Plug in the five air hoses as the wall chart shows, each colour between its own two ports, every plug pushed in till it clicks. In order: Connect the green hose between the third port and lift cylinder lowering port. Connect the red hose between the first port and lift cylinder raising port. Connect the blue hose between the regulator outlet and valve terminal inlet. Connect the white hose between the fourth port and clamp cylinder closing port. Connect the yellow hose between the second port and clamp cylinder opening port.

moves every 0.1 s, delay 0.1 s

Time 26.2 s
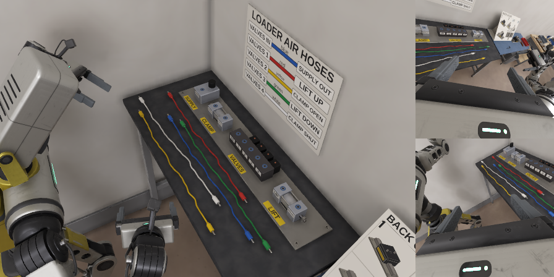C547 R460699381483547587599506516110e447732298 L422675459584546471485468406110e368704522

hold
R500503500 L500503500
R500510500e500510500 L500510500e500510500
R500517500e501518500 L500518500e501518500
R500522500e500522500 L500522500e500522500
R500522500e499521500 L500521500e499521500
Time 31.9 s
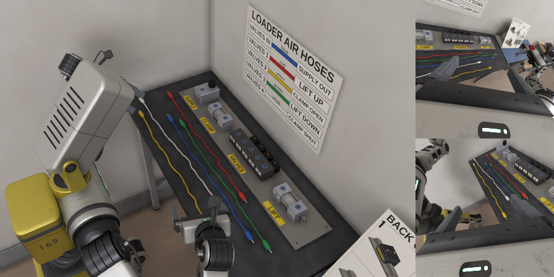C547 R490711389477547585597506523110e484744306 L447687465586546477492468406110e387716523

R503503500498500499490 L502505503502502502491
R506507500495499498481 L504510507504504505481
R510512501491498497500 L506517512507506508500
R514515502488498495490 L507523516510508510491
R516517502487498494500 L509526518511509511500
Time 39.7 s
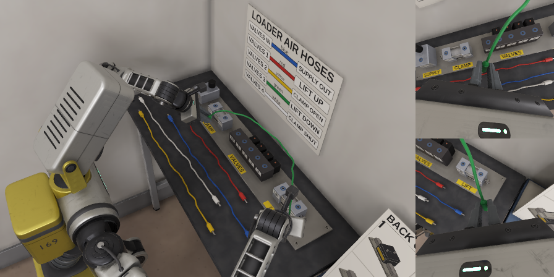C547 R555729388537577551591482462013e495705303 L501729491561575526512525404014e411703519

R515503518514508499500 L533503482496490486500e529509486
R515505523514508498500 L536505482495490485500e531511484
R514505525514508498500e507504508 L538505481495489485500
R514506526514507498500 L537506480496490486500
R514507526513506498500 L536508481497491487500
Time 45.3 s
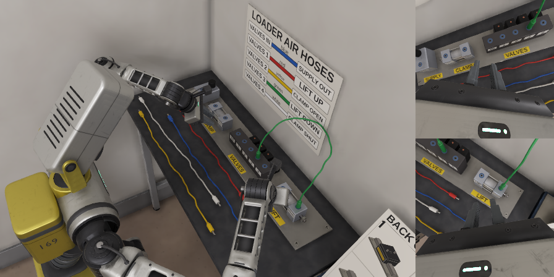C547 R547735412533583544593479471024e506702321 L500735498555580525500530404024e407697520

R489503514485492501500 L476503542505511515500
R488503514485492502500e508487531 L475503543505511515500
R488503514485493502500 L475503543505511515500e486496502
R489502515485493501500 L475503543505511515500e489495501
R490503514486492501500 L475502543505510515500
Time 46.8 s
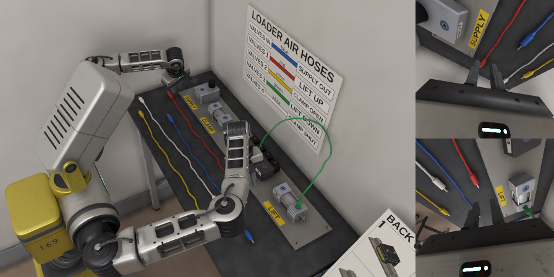C547 R531750432520595476594488532024e509696375 L465750559493594534424517437024e399699522

R494519509486492501500 L485519525505510514500
R495517507488493501500 L488517522504509512500
R496512505491495501500 L491512517503507509500
R497507503495497500500 L495506509502504505500
R499503502498499500500 L498502503501501502500
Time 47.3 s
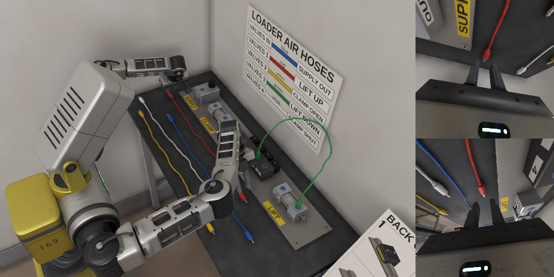C547 R528759436523587457589499546024e503702390 L457760571478587543412501452024e403702521

R500500500
L500500500500500500500
hold
R500503501 L500503500
R500510501 L500509500
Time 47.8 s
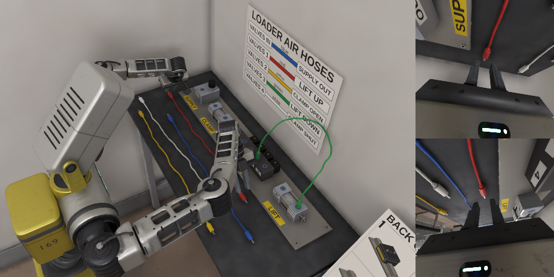C547 R528760437523587456588500547024e502702391 L457760572477587544411500454024e403702521

R499517501 L499516500
R499521502 L499520500
R499519501 L500519501
R500514500 L500514500
R500507500 L500507500
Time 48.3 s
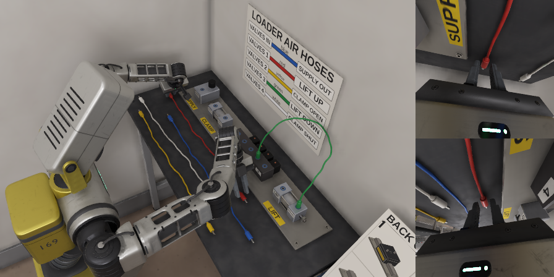C547 R527768437523587455589500546024e502707392 L457768572477587544412500453024e404706521

hold
R500501500
R500501500500500500476 L500500500500500500476
hold
hold
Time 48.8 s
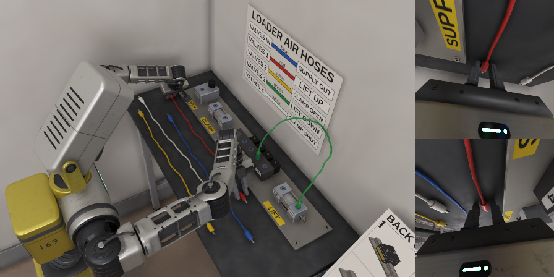C547 R527770437523587456589500547024e502708392 L457770572477587544412500453014e404706521

hold
hold
hold
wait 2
R500493500501501500500 L501493498500500499500e499493500
R501484499503502500500 L502485496499499498500
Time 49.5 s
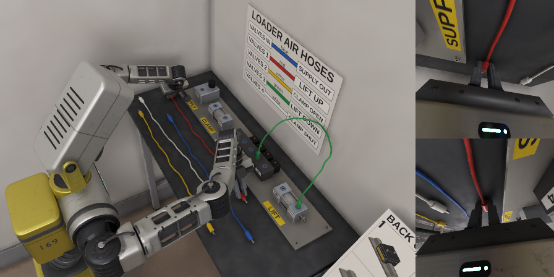C547 R527770437523587456588500547013e502708392 L457770572477587544412500453014e404706521

R501474497506503499500 L504475492497497495500
R502469496509505499500 L506470488495496493500
R504469493512506499500 L508469483493494490500
R505472490514508499500 L510472480491493488500
R506475489516509499500 L511475479490492487500
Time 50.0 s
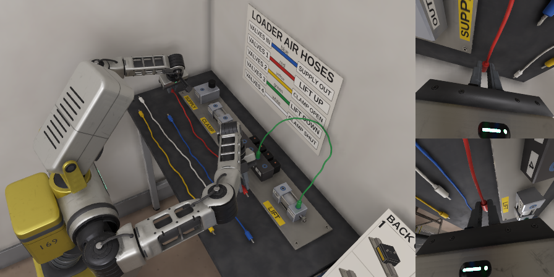C547 R528757436522592466591493540013e506699383 L459757567484592537415507448014e400700522

R506475489517509499500 L512476478490492487500
R506476488516508499500 L512476478491492486500
R505477488516508499500 L511477477491492486500
R504480487517509499500 L510480475490492486500
R503482486517509499500 L509483473490492486500
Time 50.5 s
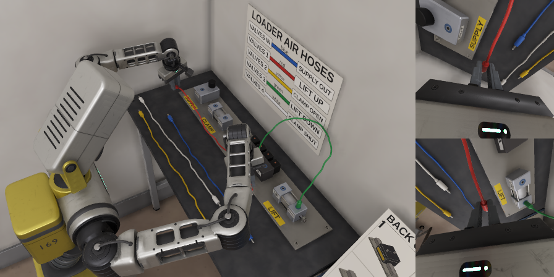C547 R531744429520598492596481520013e512694362 L466744555505598520427517434014e394697523

R502485485516509499500 L508485472491492487500
R501487484516509499500 L508486471491492487500
R501487484517508499500 L508487471490493486500
R501487484517508499500 L508487471490493486500
R502488485516509499500 L509487471490492486500
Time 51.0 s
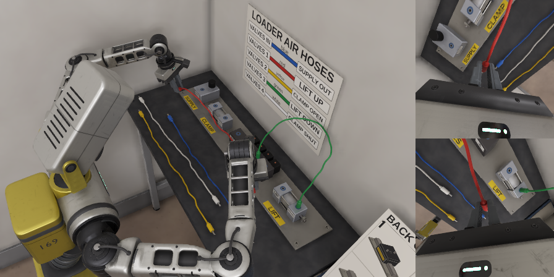C547 R533735421524595520597476497013e511695339 L470735539529596505443521421014e385698523

R504489486516509499500 L513489471490492486500
R510491489517508499500 L520492471490492486500e494501500
R516494492517508499500 L527494471491492486500
R520497495517509499500 L532496471491492486500
R521498498517509499500 L535498471491493486500
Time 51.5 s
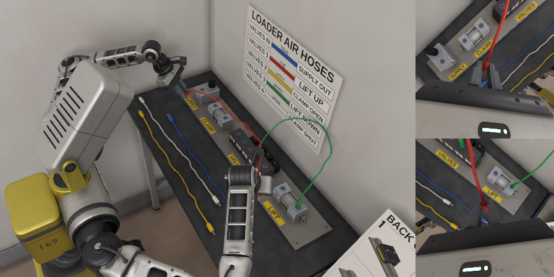C547 R537730414531584544594479474013e506700321 L480730523553585495461519410013e380699523

R522499502516508499500 L538499471491493486500
R522501506516508499500 L540501471491492486500
R521504514517509499500 L543503471491492486500e523502499
R520505520517509498500 L545505470491492486500
R520507522516508498500e504508509 L546507472491493486500
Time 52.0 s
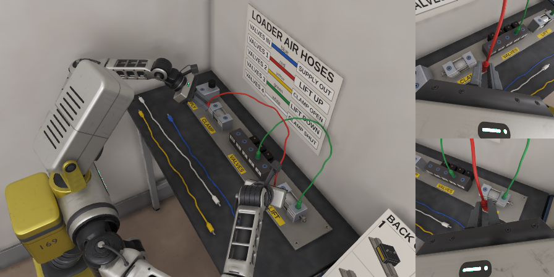C547 R549730417541567562588490454013e504706315 L501730507574567491479510403013e390702523

R519509522514507499500 L545510474492493488500
R517513522511506499500 L540514478494495491500
R515519521507504499500 L535519482497497494500
R512523521 L531524488499498497500
R510525519 L527525491
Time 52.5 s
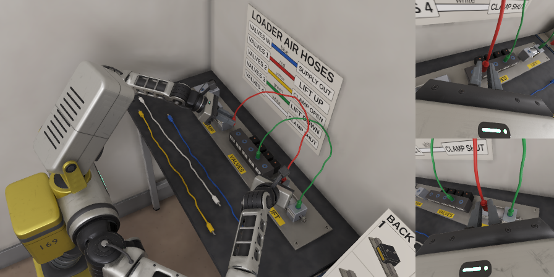C547 R558736429550551570582500442013e507712322 L524736494586551491490500401013e407708520

R508520515 L520520494
R505513510 L512514497
R502506505 L506507499
hold
hold
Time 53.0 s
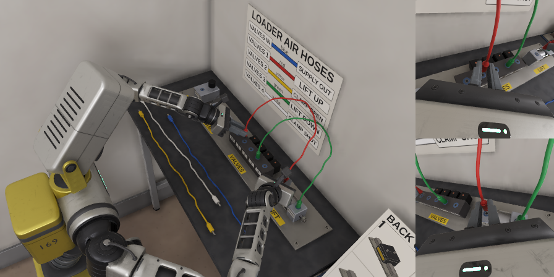C547 R562746436550550571582500442013e509716330 L533746491586550492491500400013e417713516

hold
R498504501501500500500 L499504499500500499500
R497507503 L499507497499500499500
R498509502501500500500 L499509498e499504500
R499509501 L500509499e499502500
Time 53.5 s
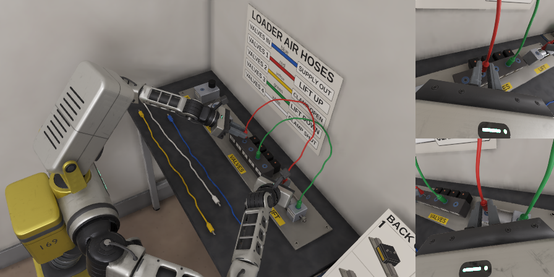C547 R561748437550549571582500442013e509718330 L533748490587549492491499400013e417715516

R500511500 L500510500e501504499
R500512500 L500513500e500506499
R500516500 L501516500
R501519501498500502500 L501519500500500502500
R501519501 L501519500
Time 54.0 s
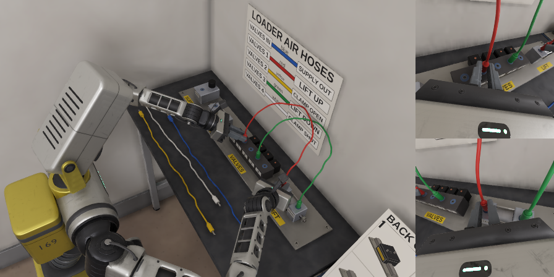C547 R561752437551548572582500442013e509720330 L533752490587548492491500400013e417717516

R501521501 L501521500500500504500
L501521500
L501516500
R501510501 L501511500500500503500
R500505500498500502500 L501505500
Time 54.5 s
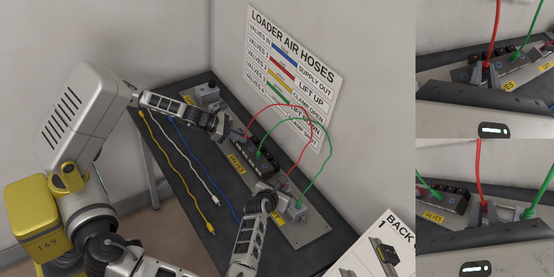C547 R561753437551548572582500442013e508722330 L533753490588548492491500400013e417718515

R500501500e501495500 L501502500500500502500
R500499500e501495500 L500499500
R500498500e501496501
R500498500500500500500e500499500
Re500499500
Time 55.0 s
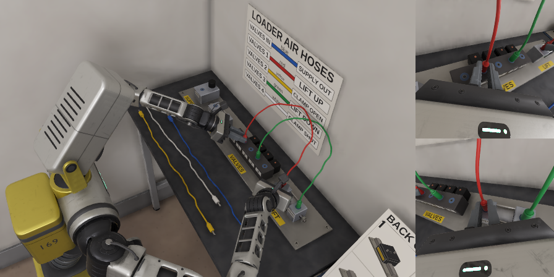C547 R561753437550550571582501442013e509720330 L533753490587549492491500400013e417718516

L500498500
R500498500500500500511 L500498500500500500511
hold
hold
hold
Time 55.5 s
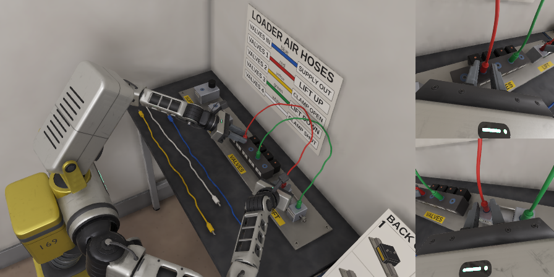C547 R561752437550549571582501442024e509720330 L533752490587549492491500400024e417717516

R499501499 L499501501
R496496494 L493497501
R492491488 L486491502
R487483481498499500500 L475482505502501502500
R484477474494497500500 L466477510503502505500
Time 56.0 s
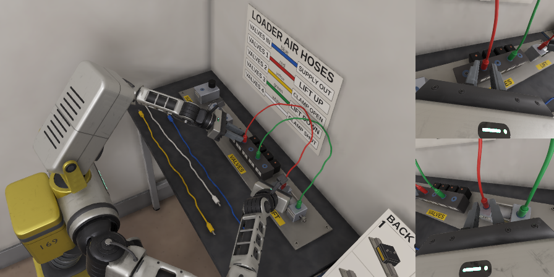C547 R559750433550550571582500442024e508719327 L529750491587549492491500400024e414717517

R483473470490495501500 L461473516506505508500e469469513
R483473470486493501500e494487487 L460473520508507512500e469467509
R484476472484491501500e494476486 L460475521509508514500e472474506
R485481475483490502500 L462480520509509514500e478481503
R487487481483491502500 L467489519509509514500
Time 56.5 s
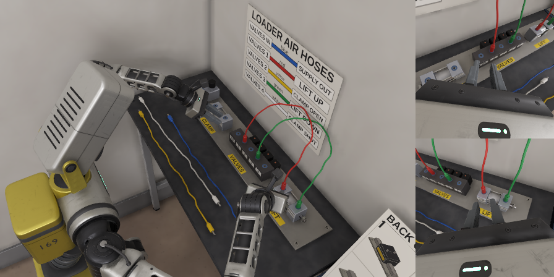C547 R550736418542565563588489453024e504709316 L508736500575566491479510403024e398703522

R488498487482491502500 L472497518509508515500
R490502492482491501500 L476501518510508515500
R490504493482491502500 L477503517510508515500
R490505493482491502500 L477505517509508515500
R490504493483491501500 L478505517509508515500
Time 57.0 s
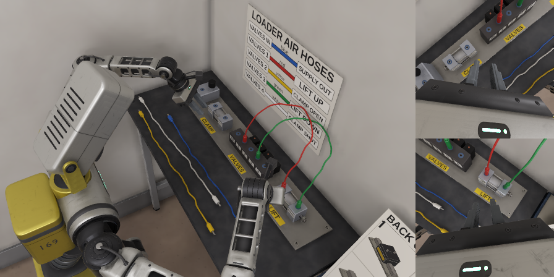C547 R544735411530584544595480474024e505702319 L493735510553584495461519410024e393698523

R490504492483491501500e505488513 L478504517510508515500
R491504492483491501500 L477503517510508514500
R491503492483491501500 L477503517510508514500
R491504492483492502500 L477504518510508514500
R491504492483492502500 L478504517510508514500
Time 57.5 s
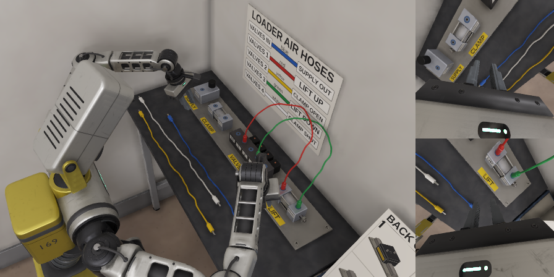C547 R539737407523595520597477498024e508697326 L481737519529596505442521421024e393694522

R492506493482491501500 L479506516509508515500
R492511494483491501500 L481512514509508515500
R493518494483491501500 L483517513510508514500
R494522494483491501500 L484522512510508514500
R494523495483491501500 L485523511510508514500
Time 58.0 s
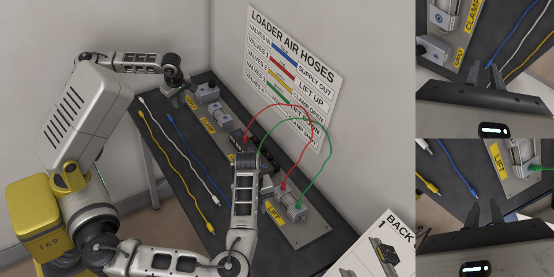C547 R534743403520598492596482522024e511695336 L470743527504598520426516435024e395693522

R494524495483492501500 L486524510510508514500e510500498
R494524495483492501500 L486524510510508514500
R495523495483491501500e502500523 L486523511509508514500
R495522496484491502500e501495524 L487522510508507513500
R496516497488494501500e500494520 L490516508507506510500
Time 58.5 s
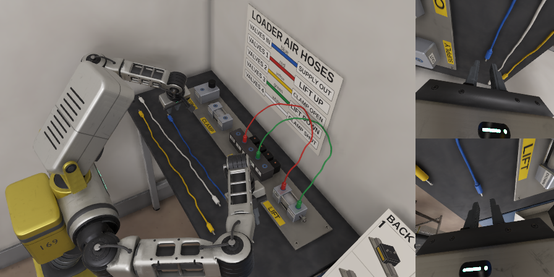C547 R531756400522591464591494541024e513697348 L462756533483591538414505449024e400695521

R497511498492496500500e500497514 L494511504505504507500
R499505499496498500500e500499508 L497506502503502504500
hold
R500500500
hold
R500501500 L500500500
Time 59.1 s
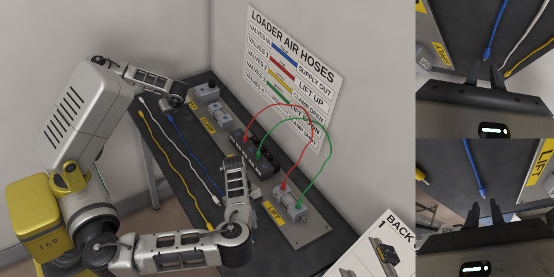C547 R531760400523587456589499546024e513695354 L460760535477586545411500454024e403696521

R499507500 L499506500
R499514500 L499513500
R499519501 L499519500
R499521502 L500520501
R499517501 L500516500
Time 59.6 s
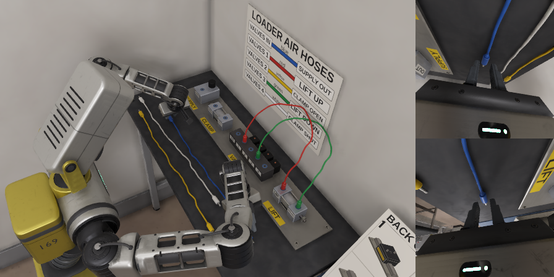C547 R530766400523587456589500546024e513698355 L459766535477586545411500454024e403698521

R500510501 L500510500
R500504500 L500505500
hold
hold
R500501500500500501476 L500500500499500500476
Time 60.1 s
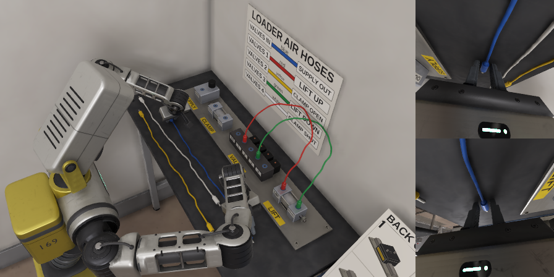C547 R530770400523587456589499546024e513700356 L459770535477586545411500454024e404700521

hold
hold
hold
hold
hold
hold
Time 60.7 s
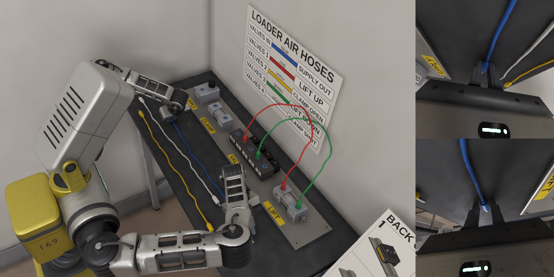C547 R530770400523587456589500546023e513700356 L459770535477587544411500454014e404700521

hold
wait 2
R500493501501500500500 L500493500500499499500
R499484503502501499500 L500484500500498497500
R497474507505503499500 L500475501498496494500
R495470511508505499500 L500470503497494492500
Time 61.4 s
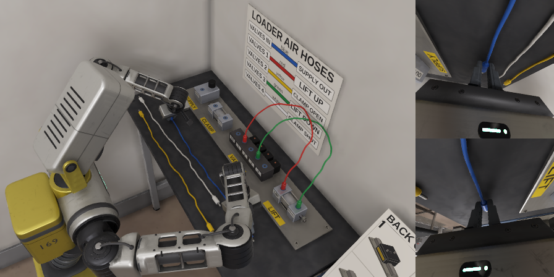C547 R530767401523587457589499546013e513699355 L459767535478587544412502452013e403699521

R495471514511507498500 L499471505496492489500
R494475516514509498500 L499475507496490487500
R493477518515509498500 L498477509496489485500
R493478518515509498500 L498478509495489485500
R493478518515509498500 L498478509495489485500
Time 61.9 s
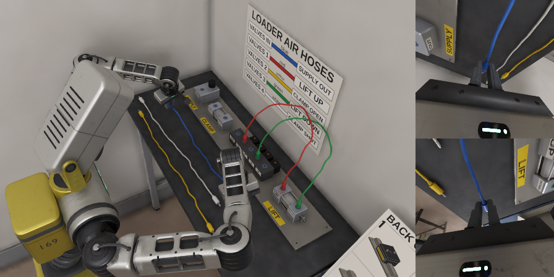C547 R527752409521594475594487532013e512693351 L459752538492593535423516439013e391696523

R494478519515509498500 L499479509495489485500
R494480520515509498500 L500480509495489485500
R495482521515509498500e498493496 L500482510495489485500
R496485522515508497500e498493498 L501485511496489485500
R495487523515508497500 L502487512495489485500
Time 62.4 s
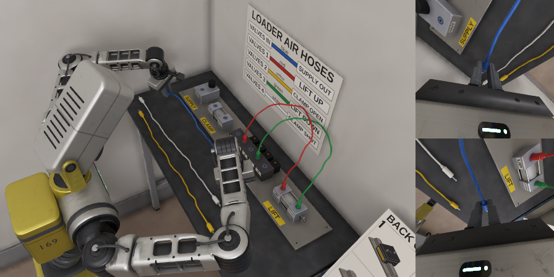C547 R523741419523597498597478510013e511689348 L458741543513596526444529422013e380696523

R496489523515509498500 L503488512495489485500
R496489524515509498500 L503488512495489485500
R496488524515509498500 L502489512495489485500
R496488524515509498500 L502489513496489485500
R497489525515509497500 L503489513496489485500
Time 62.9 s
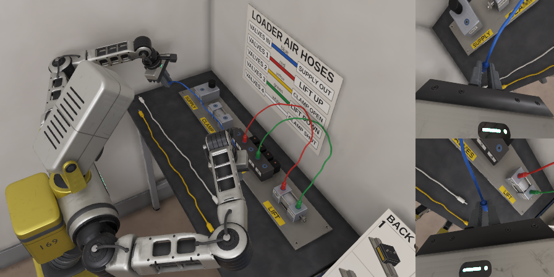C547 R521734432529594521596474487013e511688349 L459734549534591523471533410014e371699522

R497491527515508497500 L505490513495489485500
R498493531516508498500 L507493513495489485500
R499495534516509498500 L509496514495489485500
R499497536515509497500 L510497514495489485500
R499498537515509497500 L511498514496489485500
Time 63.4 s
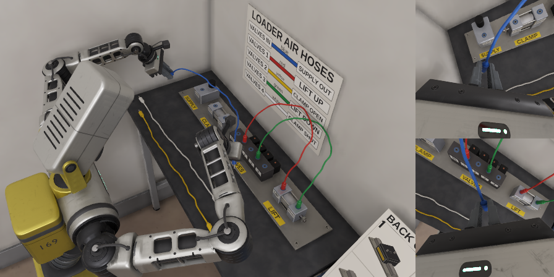C547 R519730448537583541590477464013e511690355 L463730557554581524500529404014e366701521

R500499538515509497500 L514499512496489485500
R501500540515509497500e497506529 L517500509495489485500
R502503544515509498500e496510531 L522503505495489485500
R504504546516509498500e494513534 L526505502496489485500
R505506547516509497500 L528506501496489485500
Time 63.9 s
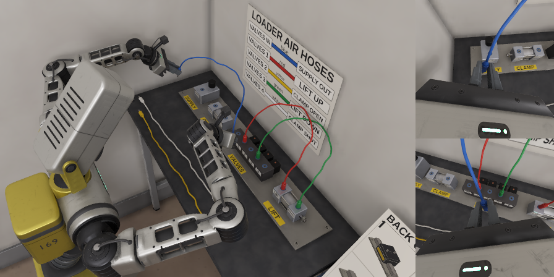C547 R519730470549568555581486443013e510694370 L471730562569565531527517405014e366703521

R505507547515508497500 L528506501495489486500
R507511542512507498500 L527511502496491488500e518499503
R510516535509505498500 L525517504497493491500
R513523526506503498500 L522522507499496494500
R515528518 L518527509
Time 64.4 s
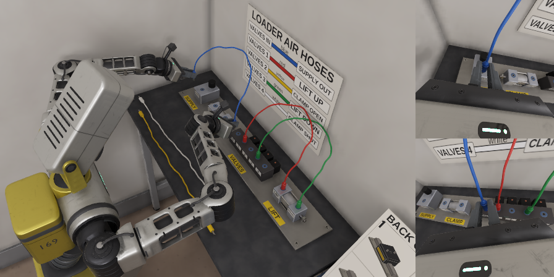C547 R523735493560551562572499431013e504703389 L486735564576551540545501411014e374703523

R513524512 L513523508
R509517507 L509516505
R504509503 L504508503
hold
hold
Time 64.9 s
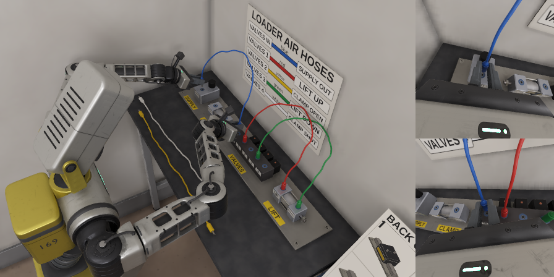C547 R528746500561550562572500430013e500710394 L493746567577549540546500411014e382706524

hold
hold
hold
R501499500
hold
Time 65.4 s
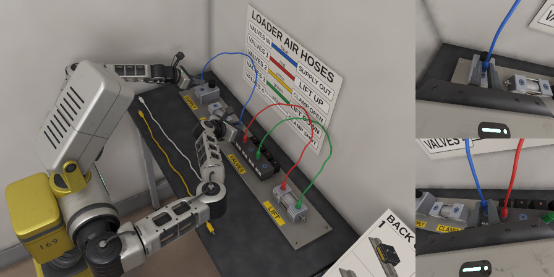C547 R528746500561550562572500430013e500710394 L493746567577549541546500411014e382706524

hold
hold
hold
hold
hold
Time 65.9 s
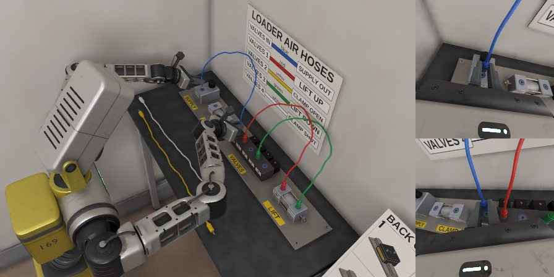C547 R528746500561550562572500430013e500710394 L493746567577549541546500411014e382706524

hold
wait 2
R499504501 L501503499499500500500
R498508502501500500500 L501507498
R498510502 L500509498
R499509501 L500509499
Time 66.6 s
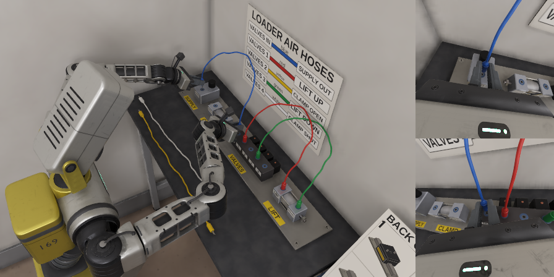C547 R528747500561549562571500430013e500711395 L493747567577550540547499411014e383707524

R499510500 L500510500
R500512500 L500512500
R500515500 L500515500
R501519500 L500519500499500502500
R501519500498500502500e498503503 L501519500
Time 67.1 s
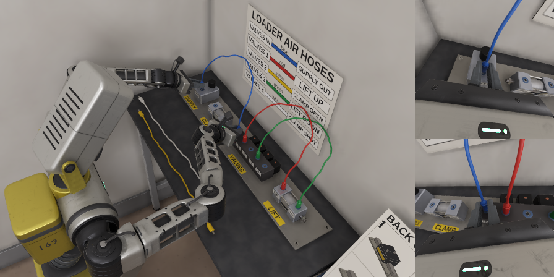C547 R528751501561548563572501430013e499715395 L493751567578548541546500411014e383709524

R501521500497500503500e498503503 L501521500
L501521500498500504500
R501516500 L500516500
R501511500 L500511500498500503500
R501505500498500502500 L500505500
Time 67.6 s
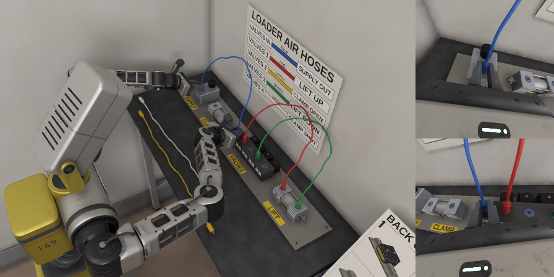C547 R528753501561547564572501430013e499715395 L493753567578548541547500412014e384710524

R501502500 L500501500499500502500
R501499500 L500499499
hold
L500498499
hold
